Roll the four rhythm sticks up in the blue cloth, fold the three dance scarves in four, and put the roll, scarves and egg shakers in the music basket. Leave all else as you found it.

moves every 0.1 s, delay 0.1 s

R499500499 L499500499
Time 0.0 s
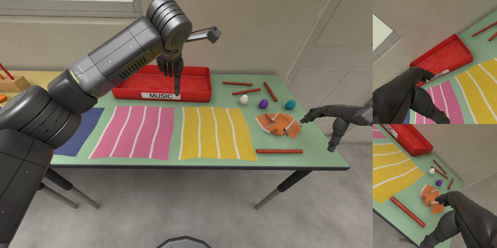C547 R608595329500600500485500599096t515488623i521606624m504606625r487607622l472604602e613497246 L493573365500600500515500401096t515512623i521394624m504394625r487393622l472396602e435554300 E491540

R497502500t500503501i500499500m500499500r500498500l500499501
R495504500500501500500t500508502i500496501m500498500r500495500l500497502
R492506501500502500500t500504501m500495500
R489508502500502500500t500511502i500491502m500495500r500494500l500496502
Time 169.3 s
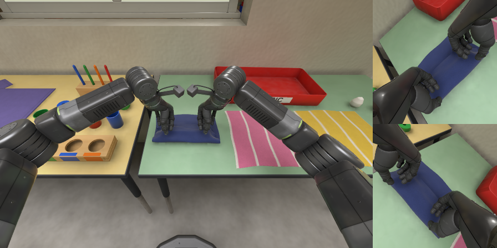C547 R518614347495593463473535590017t515531624i521563625m504563625r487563622l473566609e587586298 L483614347506593463475465410017t515469624i521437625m504437625r488436621l473434610e409574298 E500540

R507500511510503499500t500499500i500501500m500501500r500501500l500501500 L494499511509498501500t500501500i500498500m500499500r500499500l500499500
R508500517510502499500t500493500i500506500m500506500r500506500l500506500 L492500516510498501500t500506500i500493500m500494500r500494500l500494500
R510500521510503499500t500498500i500502500m500502500r500502500l500501500 L491500521510497501500t500502500i500498500m500498500r500498500l500499500
R511499526510503500500t500494500i500506500m500506500r500506500l500506500 L489501526510497501500t500506500i500494500m500494500r500494500l500494500e497497499
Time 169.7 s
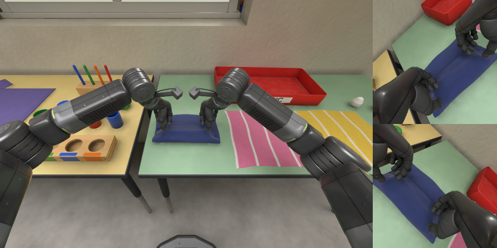C547 R520614352494597475477523595024t515527624i521567625m504567625r487567622l472569609e589586296 L481614352506597475478477405025t515473624i521433625m504433625r488433621l473431610e407574297 E500540

R511500530510503500500t500498500i500502500m500502500r500502500l500501500 L488500530510497501500t500502500i500499500m500498500r500498500l500499499
R511500528509502499500t500494500i500506500m500505500r500506500l500506500 L488500529509497500500t500506500i500495500m500494500r500494500l500494499
R508500521507502499500m500504500 L491500522507498500500r500496500
R505500513505501500500 L494500513505499500500
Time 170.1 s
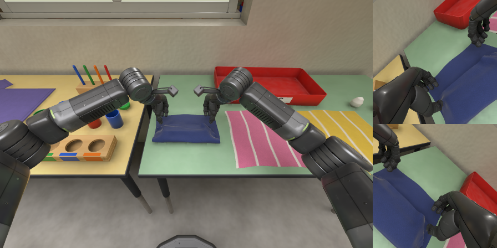C547 R525614365495599489481510598036t515521624i521573625m504573625r487574622l472575610e590586296 L476614365506599489483490402037t514479624i521427625m504427625r488426621l472425609e406573297 E500540

hold
L499500501
R500500499
hold
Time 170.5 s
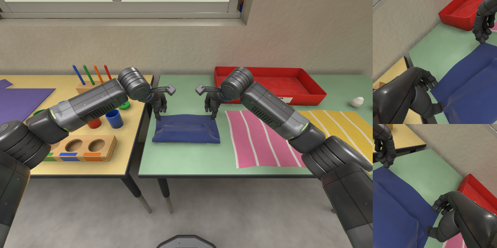C547 R526614368494600492482507598041t515519624i521575625m504575625r487576622l472577609e590586296 L474614367506600492483493402041t514481624i521425625m504425625r488424621l472423609e406573297 E500540

R501501500m500499500r500499500 L500501500m500501500r500501500
R501505503501501500500 L500505502501499500500
R502510506502502500500t500501500m501500500 L499510504502498500500t501499500m500499500
R502514509503503500500i500499500m500499500 L497514507503497500500t501495500i499503500m500501500
R503515510504504501500t501500500i500501500m500500501r500499500l500499500 L497516508504496500500t500499500i500501500r500501500l500501500
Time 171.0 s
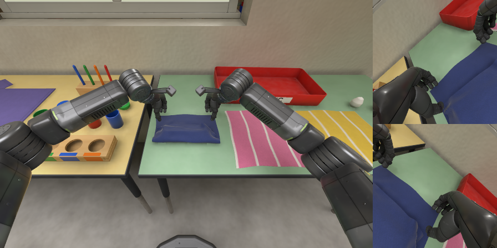C547 R527616370494600494483505598041t515519624i521575625m504575625r487575622l472577609e589587296 L474616369506600494485495401041t515481624i521425625m504425625r488425621l472423609e407575297 E500540

R503515508504504501500t501504500i500498500m500499500e501506497 L498515506504496499500t500497500i500502500
R502514504504504501500t501500500i500501500e502505496 L498514503504497499500t500501500i500499500
R502511502t500504500i500498500m500498499 L498512501
R501510500t500499500i500499500m500499500 L499510500
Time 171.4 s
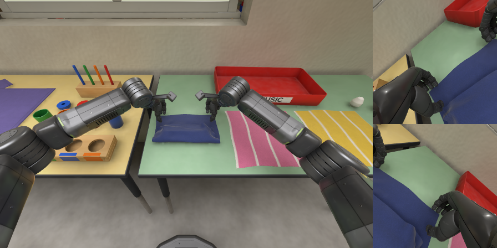C547 R528622373493600499489500599038t516521624i521575625m504574625r487574622l472576609e590590295 L473622372507600499490500401037t515479624i521427625m504426625r488426621l472424609e407579296 E500540

R501510500 L500509500
R500508500 L500508500
R500505499 L499505500
L500503499
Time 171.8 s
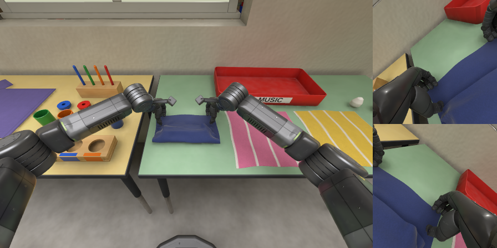C547 R528626374493600500489500599038t515520624i521573625m504573625r487574622l472576609e590591294 L473626372507600500490500401038t515479624i521426625m504426625r488426621l472424609e407580295 E500540

R500501499 L500501499
hold
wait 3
R500502499 L500502499
R500504499 L500503499
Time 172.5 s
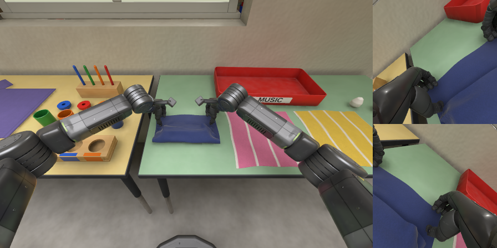C547 R528626374493600500489499599038t515520624i521573625m504573625r487574622l472576609e590591294 L473626372507600500490500401038t515479624i521426625m504426625r488426621l472424609e407580295 E500540

R500505499 L500505499
R500504499m500501500 L501504499
R500505499 L501506499
R500505499 Lm500500501
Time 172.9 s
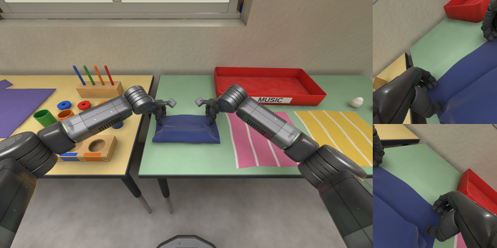C547 R528627374493600500489499599038t515520624i521573625m504573625r487574622l472576609e590592294 L473627372507600500490501401038t515480624i521426625m504427625r488426621l472424609e407581296 E500540

R500506499 Lt500500501
Lm500499501
Lt501500501m500499501
hold
Rm499502501
L500506499m500498501
Rt499500500
Rt500500501m500502502
Rr500499500 Lt501499500m500499501l500502500
Rt500502500m500501501r500495500l500495500 L500506498t501496499i500501500m500500501r500505500l500505500
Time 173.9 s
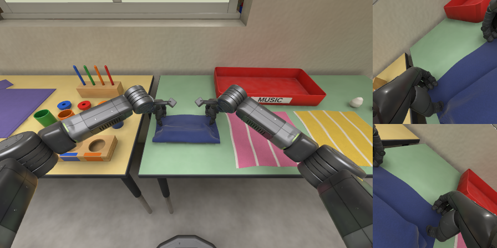C547 R528627374493600500489499599038t515520624i521573625m504573625r487574622l472576609e589592294 L473627373507600500490501401038t515480625i521426625m504427625r488426621l472424609e408581296 E500540

R501506498t501507499i500497500m500499500r500494500l500493500 Lt501492499i500503500m500501500r500506500l500506500
R501506497500500500500i500496500m500498500r500494500 L500506497500499500500
R501505497 L500505496r500503500
R500505497r500498500l500498500 L499505496500500500500t500497499i500502499m500502500r500502500l500502500
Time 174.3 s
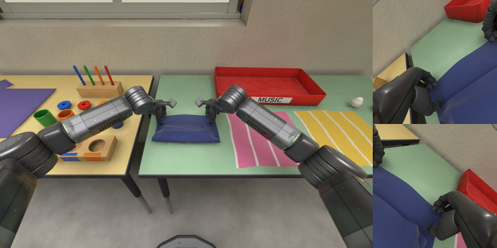C547 R528627374493600501489498599031t516525624i521570625m504571625r487568622l472570609e590592294 L473627372507600501491502400030t515474624i521429625m504428625r488431621l472430609e407581296 E500540

R500505497500501500500t500503499i500498499m500498500r500498500l500498500 L499505497t500498500r500502500
Ri500498500 L499506497500500500500t500498500i500502500m500502500
R501505497500500500500t500502500
R501505497 L499505497m500501500r500501500l500501500
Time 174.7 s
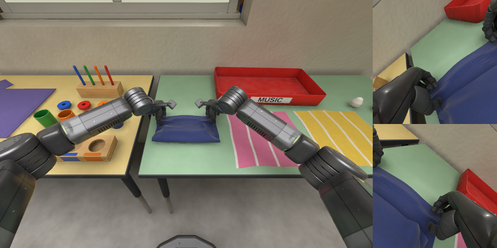C547 R528627373493600501490498599026t516528623i521568625m504569624r487566622l472568609e590592294 L473627372508600502490502400026t515471623i521431625m504430624r488434621l472431609e407581295 E500540

R500505497500500500500r500499500l500499500 L499506497501500501500t500499500i500501500m500502500l500502500
R500506497t499501500i500499500m500499501l500498500 L499506497t500499500i500501500r500502500
R500506497501500500500r500498500 L499505497t500499500i500502500
Rt500501500i500498499m500498500 Lm500501500l500501500
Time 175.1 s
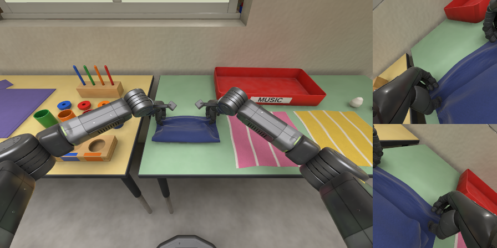C547 R528627373492600503489496599022t515530623i521567625m504568624r487565622l472566609e591593293 L473627371507600503490503401021t515468623i521432625m504432624r488435621l472433609e406582295 E500540

R501506498l500499500 Lr500501500
Ri500499500m500499500 Lm500501500l500502500
Lt500499500r500501500
Lm500501500
R501505499t500502500i500498500m500499501r500499500 Lt500497500i500502500m500502501
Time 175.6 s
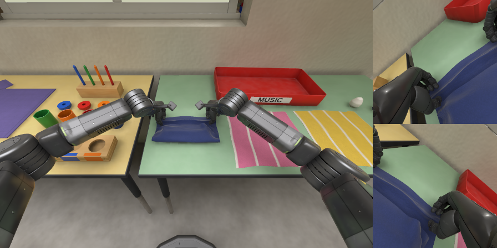C547 R528627372492600503489496599020t515531623i521566625m504567624r487563622l472565609e591593293 L473627371507600503490503401020t515467623i521433625m504433624r488436621l472435609e406582295 E500540

R501505498t501507499i500496499m500498500l500499500 L500505498500500500500t500493499i500505499m500503500r500501500
Ri500495499m500497500 L499505498501500500500t501493498m500503500
R501504497501501500500t500507499m500497500r500498500l501498500 L499504497t501493498i500505499m500503500r500502500l500502500
Rt500505499i500497500l501498500 L499504497501499500500r500502500
R501504497501500500500i500497500m500498501r500497500l500497500 L499504497m500502500
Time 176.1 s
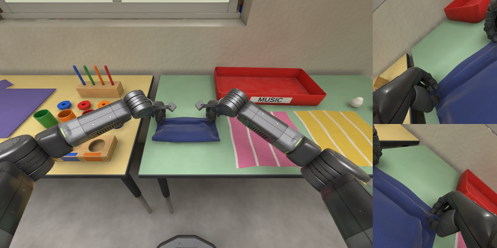C547 R528627372492600504489495599010t516537622i521561624m504564624r487562622l472564609e592593292 L473627370507600504490505401008t516461621i521438624m504436624r488438621l472435609e405582294 E500540

R501504497501500500500t500504499m500498500 L499504497501500500500t500498500i500502500r500502500l501502500
Ri499496499m500497500r500498500l500498500 L499504497501500500500m500501501
R501505497t500504499r500498500l500498500 L499504497m500501501r500502500
R501505498500500500500 Lt500498500i500502500m500502501l500502500
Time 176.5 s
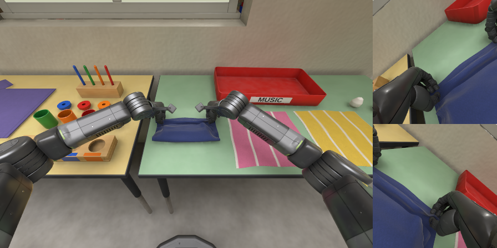C547 R528627371492600506489493599006t516540622i521560625m504562624r487559622l472561609e592594291 L473627370507600506491507401003t516458621i521441624m504438624r488440621l473438609e405583293 E500540

Ri500497499m500498500 L499505498r500502500
Rr500499500l500499500 Li500502499m500502500
Rt500502500 Lt500497499i500503499m500502500r500502500l500502500
Ri500498500r500499500
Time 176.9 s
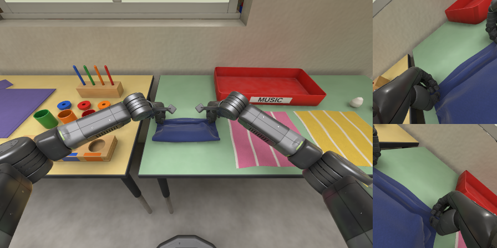C547 R528628371492599506489493599002t517542621i521557624m504560623r488557622l472559609e593594291 L473627370508599507491507401001t517457621i521442624m505440624r488443621l472441609e404583293 E500540

hold
Rt500503499m500498500r500499500l500499500
Rt500506498i500496499m500497500r500499500 Lt500494498i500504499m500502500
R501504499t501515494i500491497m500494499 Lt501486494i499509497m500505499
Rt501517492i500490496m500494498r500499500l500499500 Lt501483492i499510496
Rt501518492i500489496m500494499r500499500l500499500 L499504498t501483492i499511496m500505499r500501500l500501500
R501503499i499488496m500495499r500498500l500498500 Lt501483492m500504499
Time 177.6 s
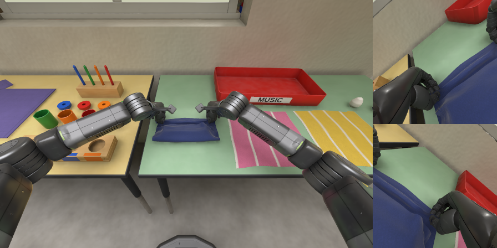C547 R528628371492599506489493599000t517544621i521557624m504557623r488556622l472558609e592594291 L473627370508600507491507401000t517456621i520442624m505443623r488443621l473442609e404583293 E500540

Li500512496m500504499
Rt501518491i499487495m500494498r500498500l501498500 Lt501482492m500504499r500501500l500501500
Rt502519491i499486495r500498500 Lm500504499r500501500
L499504499i499513495r500502500l500501500
Rl500499500 Lt501482491i499514495m500505498l500502500
R502503499m501494498r500499500l500499500 L499503499
R502501498t502520491i500486494 L498501499500500500500
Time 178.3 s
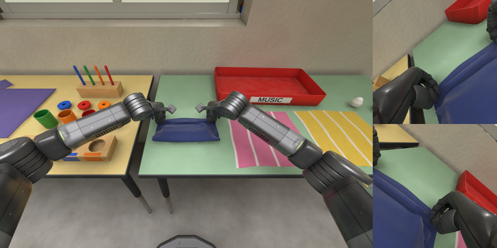C547 R528627371492599506489493599000t516544622i520557625m504556624r488553622l473555609e593594291 L473627370508600506491507401000t517455622i521441625m505444623r488446621l472444609e404583293 E500540

R502499497l500499500 L498499499t501481491
R502497497501500500500m500493497 L498497498i499515495r500501500
R502494497i499485494 L499494498501500500500
R501493496r500499500 L499493498m500504499
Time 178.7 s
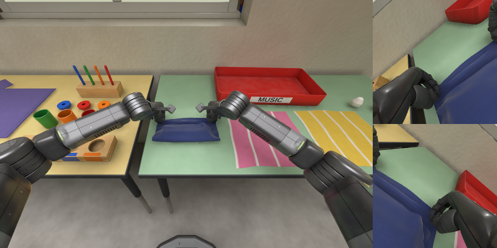C547 R528627370492599506489493599000t517545622i521557625m504556625r488552622l473554609e593594291 L473627369508599506491507401000t517454622i521441625m504446623r488446621l472445609e404582293 E500540

R501493496501500500500l500499500 L500492498501500500500t501481491i499516494r500501500l500501500
R501493495 L500493497501500500500
R501493495502500500500 L500493496502500500500m500505498
R500493495 L499493495t501481490r500501500
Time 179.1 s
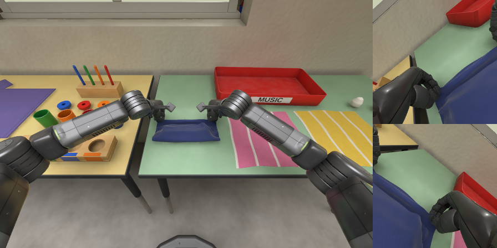C547 R528624369492599508489491599000t517545622i521557625m504556624r488551622l472553610e595593290 L473624369508599508491509401000t517454622i522441626m504446624r488447621l472445609e403582292 E500540

R500494494501500500500 L499493495501500500500l500501500
R500493494501500500500 L499493494501500500500
R501494494502500500500 L500494493502500500500
R501494494 L500494493
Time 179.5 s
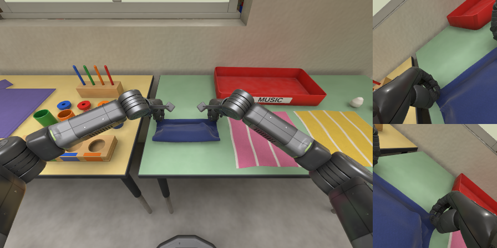C547 R528620367492599510489489599000t517545622i521557625m504556624r488551622l472553609e596593289 L472620367508599510491511401000t517454622i522441626m504446624r488448621l472447609e401581291 E500540

R501494494501500500500 L500494493501500500500
R500494494501500500500 L500494493501500500500
R500494493502500500500 L500494493502500500500
R500494493502500500500 L500494493502500500500
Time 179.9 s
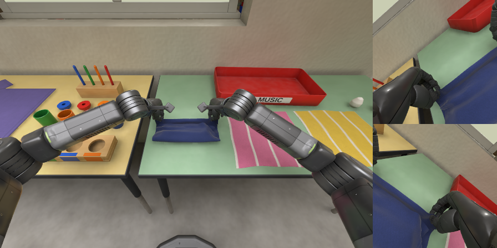C547 R528618365492599512489488599000t517545622i521557625m504555624r488551622l472553609e597593289 L473618364508599512491512401000t517454622i522441626m504446624r488448621l472447609e400580291 E500540

R500494493502500500500 L500495493502500500500
R500495493502500500500 L500495493502500500500
R501495492502500500500 L500495492t501481490
R501495492502500500500 L500495492502500499500
